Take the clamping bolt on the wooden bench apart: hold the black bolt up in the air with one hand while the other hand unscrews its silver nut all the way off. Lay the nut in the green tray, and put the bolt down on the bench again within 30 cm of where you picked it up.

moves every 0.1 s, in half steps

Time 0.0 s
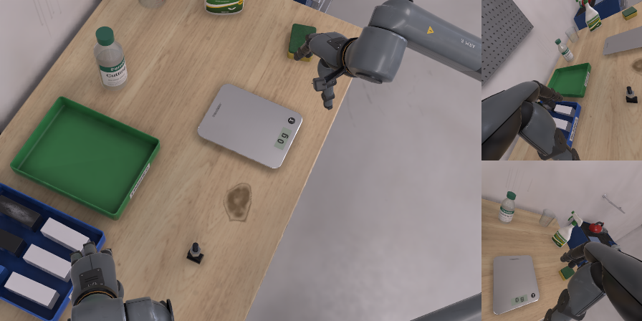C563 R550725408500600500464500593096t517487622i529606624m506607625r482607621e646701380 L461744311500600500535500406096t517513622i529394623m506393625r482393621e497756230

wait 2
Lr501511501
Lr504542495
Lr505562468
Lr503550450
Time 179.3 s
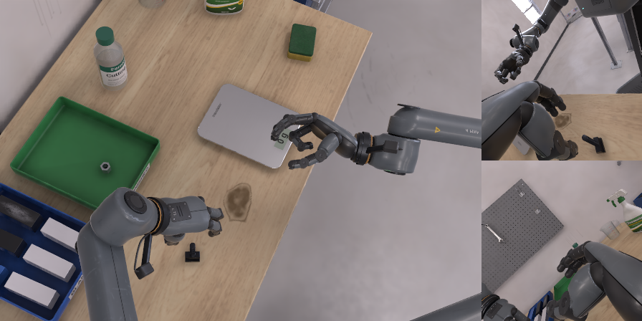C563 R538741379412511454453490588050t517513623i527580624m506580624r487540567e680744379 L495764342504600508407506465055t517489624i527418624m506418624r487460566e489704250

L500500500
hold
hold
hold
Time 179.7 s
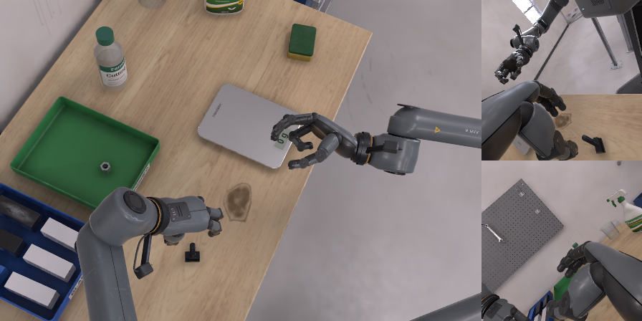C563 R538741379412511454453490588050t517513623i527580624m506580624r487540567e680744379 L495764342504600508407506465055t517489624i527418624m506418624r487460566e489704250

hold
hold
hold
hold
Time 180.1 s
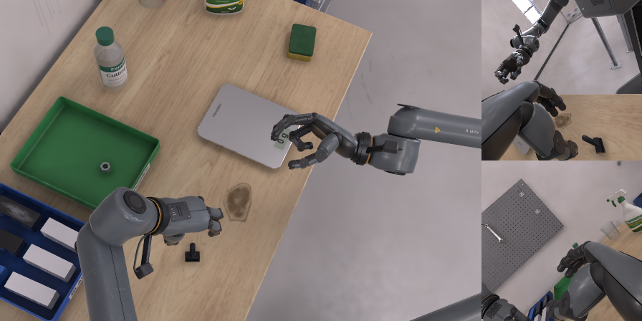C563 R538741379412511454453490588050t517513623i527580624m506580624r487540567e680744379 L495764342504600508407506465055t517489624i527418624m506418624r487460566e489704250

hold
hold
hold
hold
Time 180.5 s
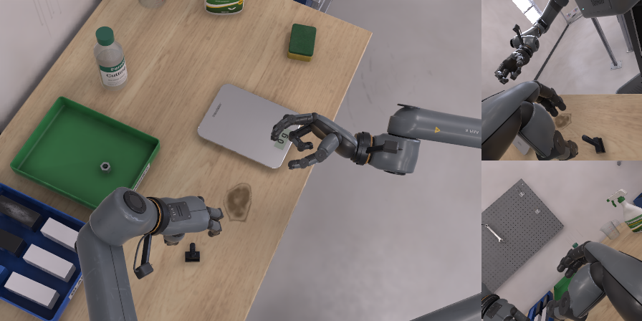C563 R538741379412511454453490588050t517513623i527580624m506580624r487540567e680744379 L495764342504600508407506465055t517489624i527418624m506418624r487460566e489704250

done
